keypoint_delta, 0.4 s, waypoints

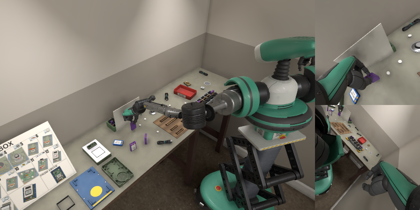R 864 642 1149, 0 100 1, -87 0 49, 3, tips 15 34 124, 16 60 125, 6 43 74, -10 40 66, -22 39 60. L -150 889 963, 0 100 0, 77 0 -64, 0, tips 15 -36 124, 16 -58 126, 7 -44 69, -10 -40 61, -21 -40 55. Base. Camera 964, 0 62 78, 100 0 0

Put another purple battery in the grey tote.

R500500500496500503504500498t500501500i500500500m500500500r500500500l500500500 L500478500503499497496499502t501485495i502515494m500500496r500499496l500500498 B500500500
